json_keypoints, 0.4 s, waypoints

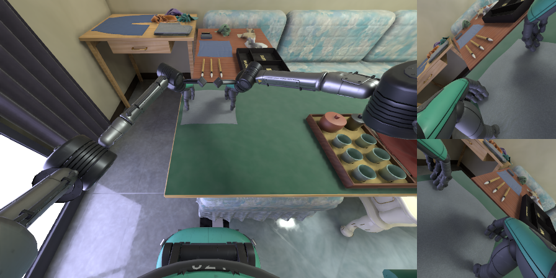R 702 -102 781, 2 0 -100, 98 17 2, 62, tips 15 8 124, 21 85 125, 4 85 125, -12 86 121, -28 88 109. L 702 89 781, 1 -1 -100, -98 17 -1, 62, tips 15 -8 124, 21 -85 125, 4 -85 126, -13 -86 122, -27 -88 109. Base. Head 0 42. Camera 170 0 1214, 59 0 -81, 0 -100 0
{"right": {"points": [699.2, -102.3, 900.5, 661.0, -109.4, 779.8, 742.2, -95.2, 781.4], "thumb": [15.2, 7.9, 124.0], "index": [20.7, 85.4, 125.2], "middle": [4.1, 85.2, 125.4], "ring": [-12.5, 85.7, 121.4], "little": [-27.7, 87.5, 109.1]}, "left": {"points": [701.1, 89.7, 900.8, 662.2, 96.2, 780.3, 742.7, 82.0, 781.3], "thumb": [14.6, -8.2, 124.2], "index": [20.7, -84.8, 125.0], "middle": [3.9, -85.0, 125.6], "ring": [-12.6, -86.0, 121.8], "little": [-27.3, -88.1, 109.2]}, "base": [0.0, 0.0, 0.000], "head": [-0.001, 0.734]}

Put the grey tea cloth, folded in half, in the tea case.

{"right": {"points": [701.1, -102.3, 894.3, 663.0, -109.5, 773.5, 743.9, -95.3, 775.1], "thumb": [15.4, 8.2, 124.0], "index": [20.6, 85.2, 125.2], "middle": [4.2, 84.8, 124.9], "ring": [-12.6, 85.7, 121.3], "little": [-27.7, 87.7, 109.0]}, "left": {"points": [701.4, 89.1, 895.0, 662.3, 95.6, 774.5, 743.1, 81.3, 775.5], "thumb": [14.4, -8.0, 123.6], "index": [20.7, -84.9, 125.0], "middle": [4.4, -85.2, 125.9], "ring": [-12.5, -85.6, 122.0], "little": [-27.2, -88.2, 109.2]}, "head": [0.001, 0.734]}
